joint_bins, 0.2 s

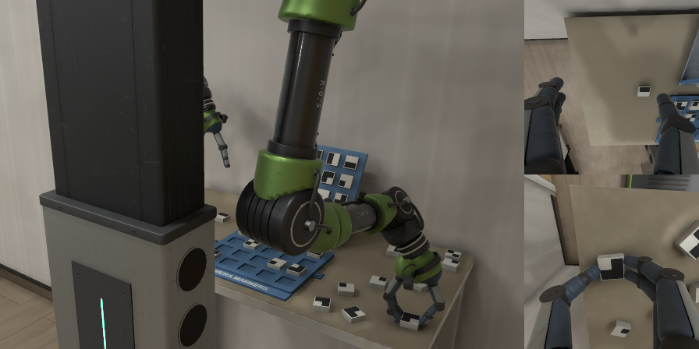R joints 11 -20 102 -40 -72 -99, 326 -336 21, 0 0 -100, -13 99 0, 32, tips 0 -24 145, 12 24 146, -12 24 146. L joints 25 37 54 36 -110 65, 613 400 158, -1 0 -100, -13 -99 0, 126, tips 0 75 145, 12 -74 147, -12 -74 147. Torso joints 775. Base. Camera -629 -540 632, 81 49 -32, 52 -85 3

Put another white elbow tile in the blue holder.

124 127 141 129 112 129 34 128 128 128 128 128 128 128 128 128 128 128 128 128 128 128 255 128 128 128 128 128 128 128 128 128 128 128 128 128
